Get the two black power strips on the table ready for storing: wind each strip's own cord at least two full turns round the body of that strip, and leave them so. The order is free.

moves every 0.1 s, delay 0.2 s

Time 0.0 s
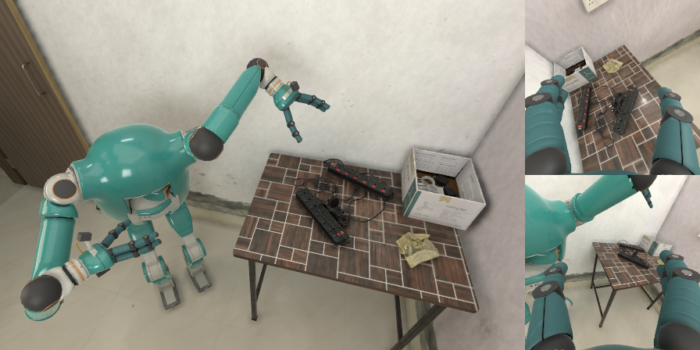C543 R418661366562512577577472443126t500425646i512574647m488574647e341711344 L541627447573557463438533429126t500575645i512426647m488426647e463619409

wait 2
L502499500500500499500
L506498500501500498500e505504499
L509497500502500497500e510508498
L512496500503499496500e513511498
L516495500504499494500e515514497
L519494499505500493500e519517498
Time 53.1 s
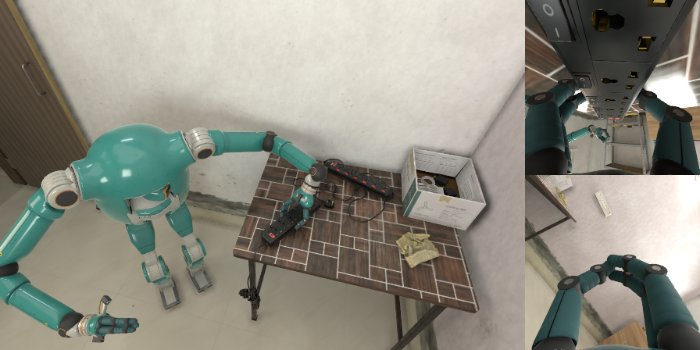C543 R406726330596472489470411465000t500495643i512501640m488500639e288716369 L531738435458584466565501424062t500537645i512458646m488459647e510695514

hold
hold
hold
hold
hold
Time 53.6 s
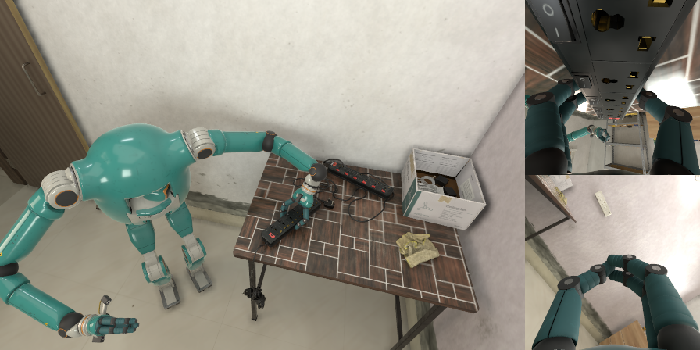C543 R406726330596472489470411465000t500495643i512501640m488500639e288716369 L531738435458584465565501424062t500537645i512458646m488459647e510695514

hold
hold
hold
hold
hold
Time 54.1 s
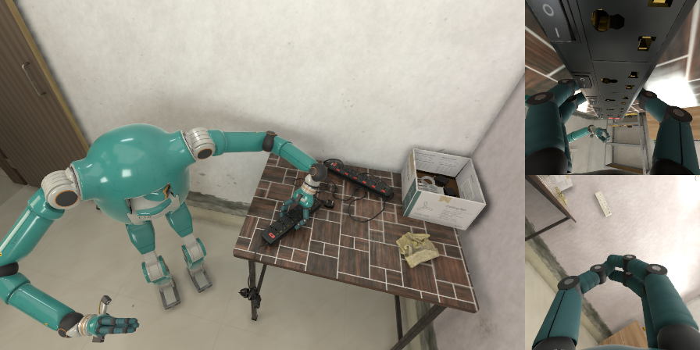C543 R406726330596472489470411465000t500495643i512501640m488500639e288716369 L531738435458584465565501424062t500537645i512458646m488459647e510695514

hold
hold
hold
hold
hold
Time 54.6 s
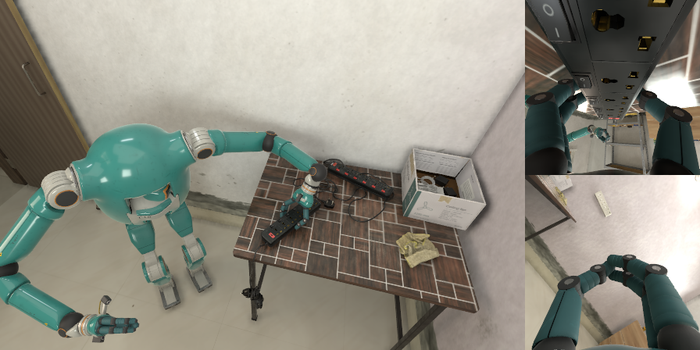C543 R406726330596472489470411465000t500495643i512501640m488500639e288716369 L531738435458584465565501424062t500537645i512458646m488459647e510695514

hold
Rt500501499i500505503m500505504 L493498494500500499500
Rt500482503i500521507m500521508 L486494488500499499500
Rt500478503i500526507m500526507 L483490485499498500500
Rt500475502i500525504m500526504 L483489486499498500500
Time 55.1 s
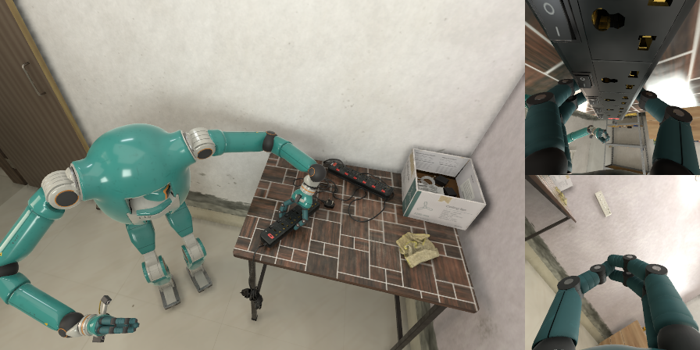C543 R406726330596472489470411465000t500494643i512503641m488502641e288716369 L529738434458584466565502424062t500537645i512458646m488459647e510695514

L483487486498498500500
L484486486498498501500
L484485486498498502500e502496499
L484483486497498503500
L484482487496497503500
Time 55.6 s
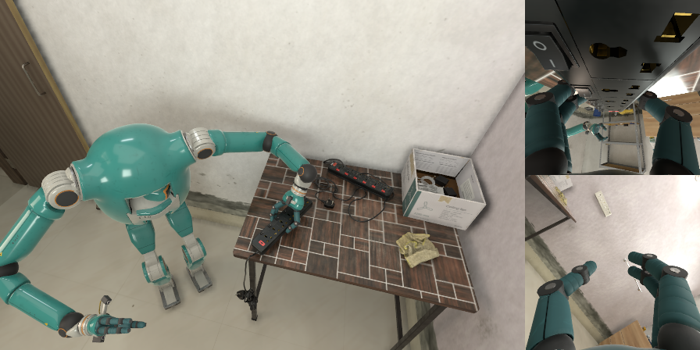C543 R406726330596472489470411465045t500468645i512530647m488531647e288716369 L520732426460584463568501427062t500537645i512458646m488459647e510695513

L485481486496497503500
L485480486496498504500
L485480487496498504500
L485479488496497504500
L487478490496497504500
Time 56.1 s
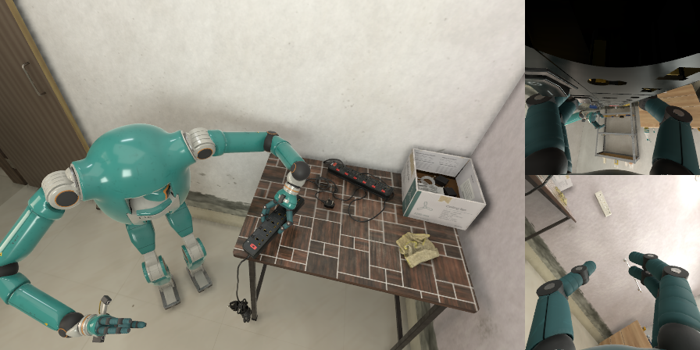C543 R406726330596472489470411465046t500467645i512531647m488531647e288716369 L511722418458579457572500430062t500537645i512458645m488459647e511693512

L490475492496498504500
L492472493495499504500
L494470496496499503500
L496469499496499503500e503491498
L496468499496499503500
